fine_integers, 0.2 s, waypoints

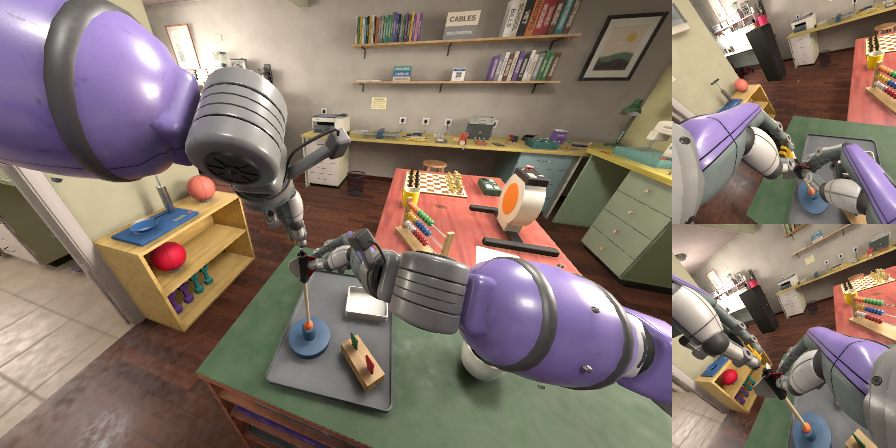R 487 90 1035, 13 83 -55, 99 -15 0, 0, tips 14 42 124, 21 53 124, 1 53 125, -10 42 57. L 487 116 1092, 12 -20 -97, -86 -52 0, 9, tips 16 -33 124, 25 -56 126, 6 -58 125, -11 -42 56. Base. Camera 183 12 1311, 84 11 -53, 13 -99 0
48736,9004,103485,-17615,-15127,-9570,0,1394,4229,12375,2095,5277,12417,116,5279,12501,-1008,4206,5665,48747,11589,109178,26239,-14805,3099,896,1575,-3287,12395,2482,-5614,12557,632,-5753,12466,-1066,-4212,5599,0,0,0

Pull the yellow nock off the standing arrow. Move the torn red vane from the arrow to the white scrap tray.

48789,8932,103461,-17646,-15100,-9546,43,1997,7135,10973,1996,4046,11834,484,3954,11731,-1008,4290,5579,48762,11573,109138,26240,-14806,3086,0,1771,-5258,11674,2150,-4422,12092,569,-4800,11991,-1017,-4175,5616,-14,-14,0
